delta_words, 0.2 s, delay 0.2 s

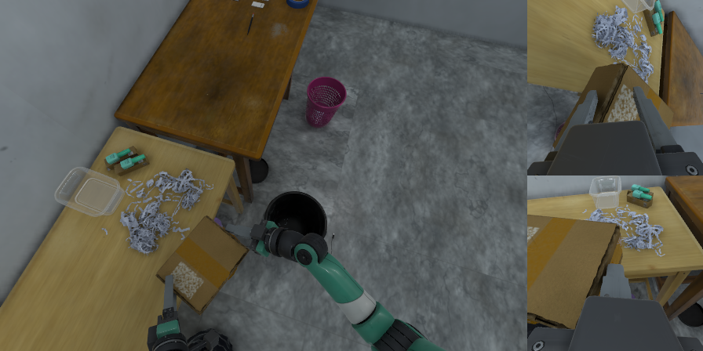R -93 676 101, -82 50 27, 39 15 91, 0. L -233 655 -52, -33 66 67, 2 -71 71, 49. Base. Head -24 69. Camera 1587, 0 93 36, 100 0 0

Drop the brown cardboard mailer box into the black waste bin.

R left 4 down 1 near 6 tipnear 1 ccw 1 L right 3 up 2 away 6 tipaway 2 tipright 1 close 2 B498497495
